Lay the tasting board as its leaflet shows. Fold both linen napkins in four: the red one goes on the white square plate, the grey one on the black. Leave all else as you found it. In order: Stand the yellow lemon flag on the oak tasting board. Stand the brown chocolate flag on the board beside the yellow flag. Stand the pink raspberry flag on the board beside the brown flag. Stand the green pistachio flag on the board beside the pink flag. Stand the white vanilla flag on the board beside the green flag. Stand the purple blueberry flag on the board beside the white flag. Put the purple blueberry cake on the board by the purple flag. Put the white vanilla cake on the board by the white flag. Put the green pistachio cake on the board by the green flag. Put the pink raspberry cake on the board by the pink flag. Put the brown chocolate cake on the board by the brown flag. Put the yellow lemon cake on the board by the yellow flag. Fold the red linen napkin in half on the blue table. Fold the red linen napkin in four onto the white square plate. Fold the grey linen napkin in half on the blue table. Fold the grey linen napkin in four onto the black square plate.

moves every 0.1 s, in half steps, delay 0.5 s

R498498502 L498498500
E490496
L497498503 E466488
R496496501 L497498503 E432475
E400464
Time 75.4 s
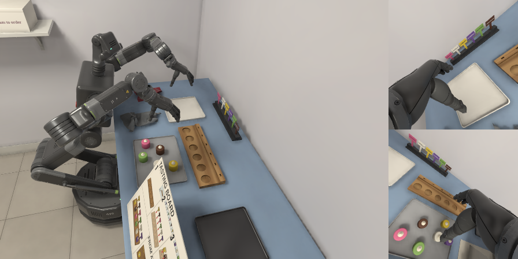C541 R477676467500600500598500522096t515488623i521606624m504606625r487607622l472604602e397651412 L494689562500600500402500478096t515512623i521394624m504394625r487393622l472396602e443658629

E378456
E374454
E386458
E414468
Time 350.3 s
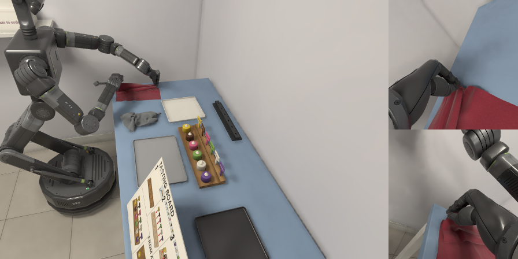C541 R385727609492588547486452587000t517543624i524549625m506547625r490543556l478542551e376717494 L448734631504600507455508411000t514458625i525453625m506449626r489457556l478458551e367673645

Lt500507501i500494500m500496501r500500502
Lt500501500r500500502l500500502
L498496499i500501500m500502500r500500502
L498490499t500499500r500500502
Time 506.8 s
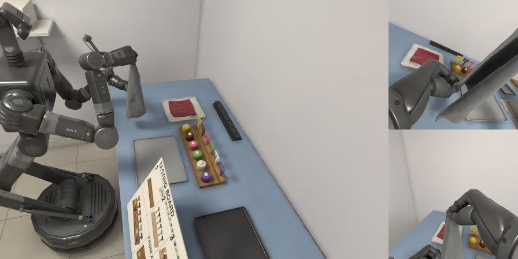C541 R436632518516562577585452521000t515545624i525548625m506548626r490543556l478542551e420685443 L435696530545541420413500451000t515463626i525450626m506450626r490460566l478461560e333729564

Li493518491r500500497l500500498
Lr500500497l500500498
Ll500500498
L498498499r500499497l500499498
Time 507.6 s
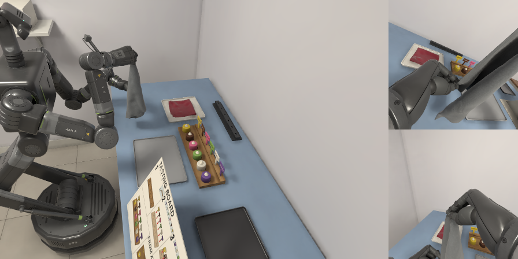C541 R436632518516562577585452521000t515545624i525548625m506548626r490543556l478542551e420685443 L435696530545541420413500451000t516456625i526449626m506455625r490460560l479460554e333729564

Lr499499499
Lr499499499
L498498499r500498499
hold
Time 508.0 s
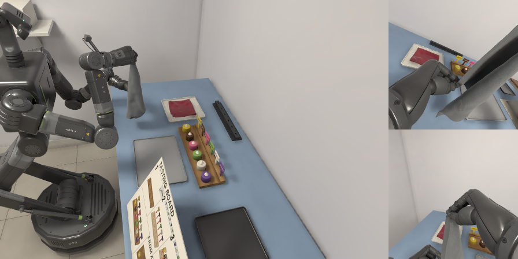C541 R436632518516562577585452521000t515545624i525548625m506548626r490543556l478542551e420685443 L435696530545541420413500451000t517454624i527447626m505459622r490459557l478459552e333729564

hold
hold
hold
hold
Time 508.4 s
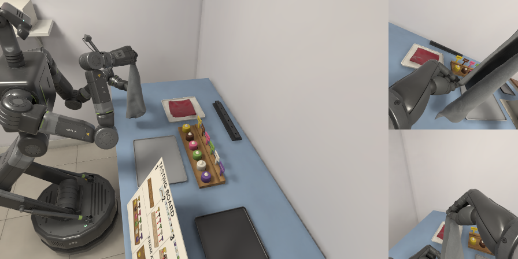C541 R436632518516562577585452521000t515545624i525548625m506548626r490543556l478542551e420685443 L435696530545541420413500451000t517454624i527447626m506459622r490458556l478458551e333729564

hold
hold
hold
hold
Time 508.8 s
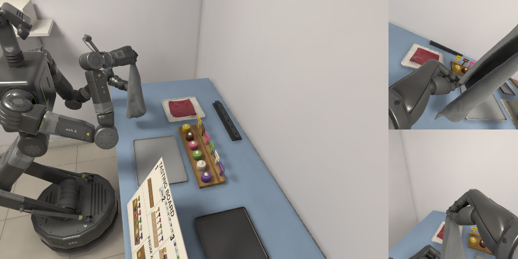C541 R436632518516562577585452521000t515545624i525548625m506548626r490543556l478542551e420685443 L435696530545541420413500451000t517454624i527447626m506459622r490457556l478458551e333729564

hold
hold
hold
B497504493
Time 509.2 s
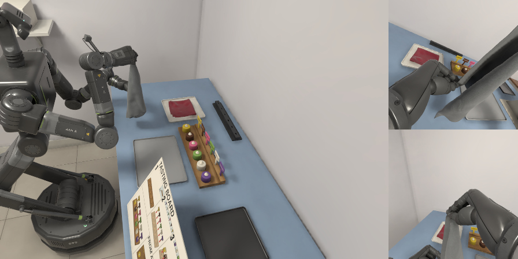C541 R436632518516562577585452521000t515545624i525548625m506548626r490543556l478542551e420685443 L435696530545541420413500451000t517454624i527447626m506459622r490457556l478458551e332729564

B491512479
B483522462
B477532447
B472539437
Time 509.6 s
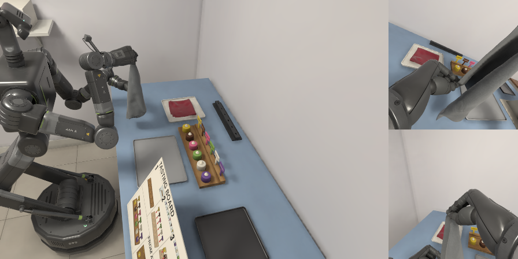C541 R436632518516562577585452521000t515545624i525548625m506548626r490543556l478542551e420685443 L435696530545541420413500451000t517454624i527447626m506459622r490457556l478458551e332729564

B470542431
B470542430
B473539435
B477533445
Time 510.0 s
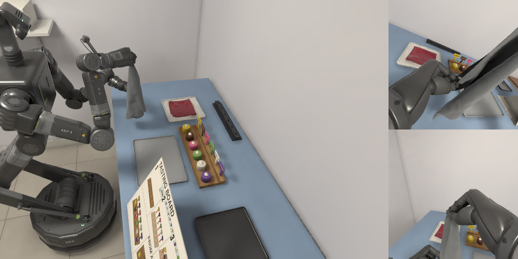C541 R435633514520562576586452516000t516545624i525548625m506548626r490543556l478542551e413685441 L434696526540541418410500456000t517453624i527447626m505459622r490457556l478458551e332729567

B482525458
B489515474
hold
hold
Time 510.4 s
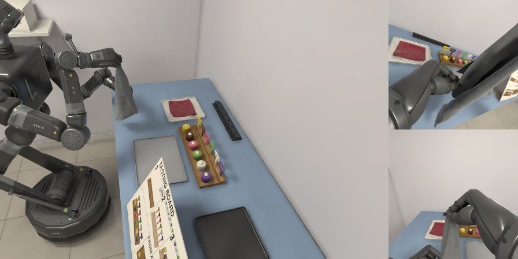C541 R421632508535562570588452500000t516545624i525548625m506548626r490543556l478542551e387685439 L423696520524541412403500474000t517453624i527447626m505459622r490457556l478458551e333729578

hold
hold
hold
hold
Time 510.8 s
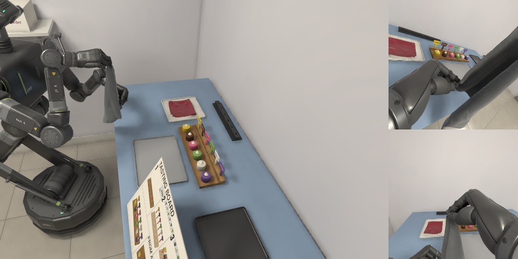C541 R413632505543562565587452488000t516545624i525549625m506548626r490543556l478542551e370685440 L416696516512540409401500487000t517453624i527447626m505459622r490457556l478458551e334729585

hold
hold
hold
hold
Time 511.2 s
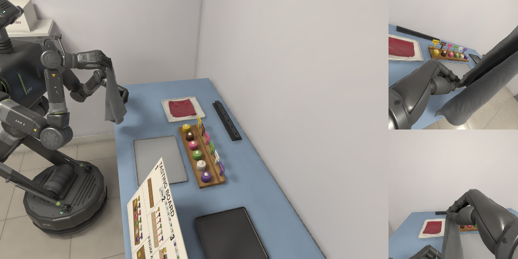C541 R414632503543562565587452488000t516545624i525549625m506548626r490543556l478542551e370685440 L417696515512541410401500487000t517453624i527447626m505459622r490457556l478458551e334729585

hold
E503500
E519496
E539490
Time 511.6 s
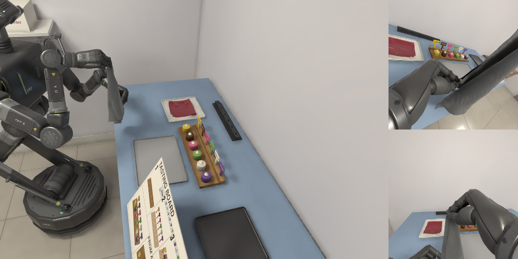C541 R413632504543562565587452488000t516545624i525549625m506548626r490543556l478542551e370685440 L416696515512541409401500487000t517453624i527447626m505460622r490457556l478458551e334729585

E549487
E539490
hold
hold
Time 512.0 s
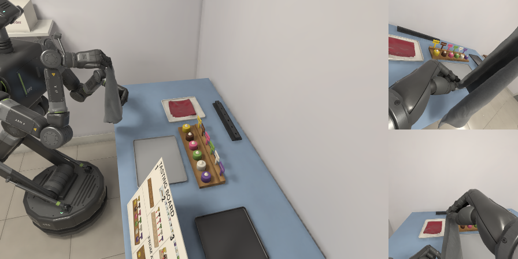C541 R413632503543562565587452488000t516545624i525549625m506548626r490543556l478542551e370685440 L417696515512541409401500487000t517453624i527447626m505460621r490457556l478458551e334729585

hold
hold
hold
hold
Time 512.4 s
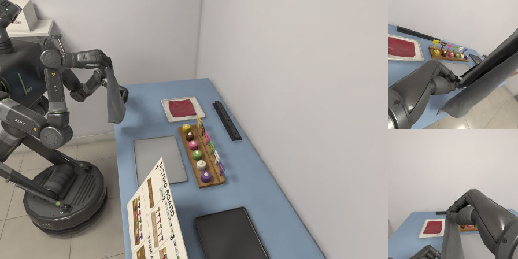C541 R414632503543562565587452488000t516545624i525549625m506548626r490543556l478542551e370685440 L417696515512541409401500487000t517453624i527447626m505460621r490457556l478458551e334729585

hold
hold
hold
hold
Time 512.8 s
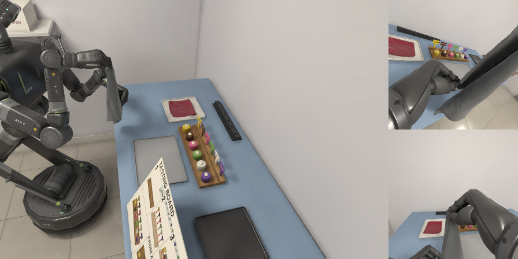C541 R414632503543562565587452488000t516545624i525549625m506548626r490543556l478542551e370685440 L417696515512541409401500487000t517453624i527447626m505460621r490457556l478458551e334729585

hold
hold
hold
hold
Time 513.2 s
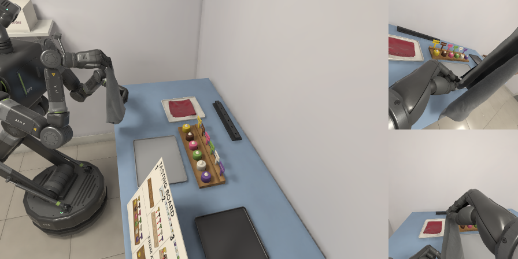C541 R414632503543562565587452488000t516545624i525549625m506548626r490543556l478542551e370685440 L417696515512541409401500487000t517453624i527447626m505460621r490457556l478458551e334729585

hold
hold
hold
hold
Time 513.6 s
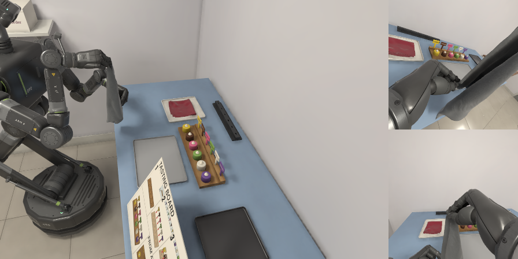C541 R414632503543562565587452488000t516545624i525549625m506548626r490543556l478542551e370685440 L417696515512541409401500487000t517453624i527447626m505460621r490457556l478458551e334729585

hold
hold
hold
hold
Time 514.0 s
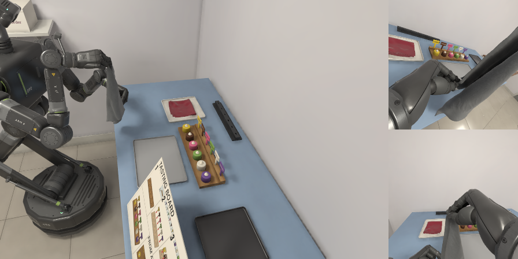C541 R414632503543562565587452488000t516545624i525549625m506548626r490543556l478542551e370685440 L417696515512541409401500487000t517453624i527447626m505460621r490457556l478458551e334729585

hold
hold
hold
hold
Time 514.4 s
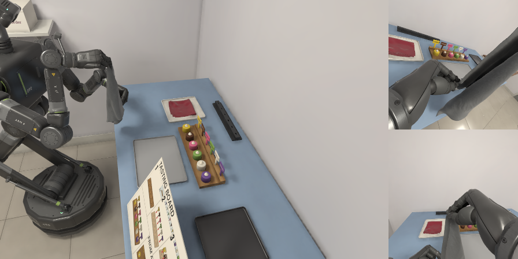C541 R414632503543562565587452488000t516545624i525549625m506548626r490543556l478542551e370685440 L417696515512541409401500487000t517453624i527447626m505460621r490457556l478458551e334729585

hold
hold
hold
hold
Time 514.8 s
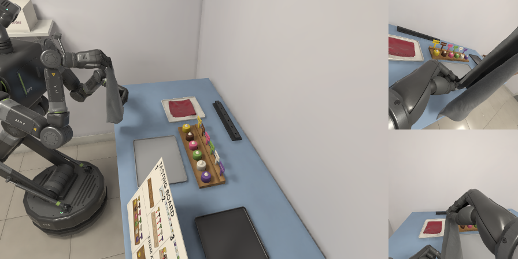C541 R414632503543562565587452488000t516545624i525549625m506548626r490543556l478542551e370685440 L417696515512541409401500487000t517453624i527447626m505460621r490457556l478458551e334729585

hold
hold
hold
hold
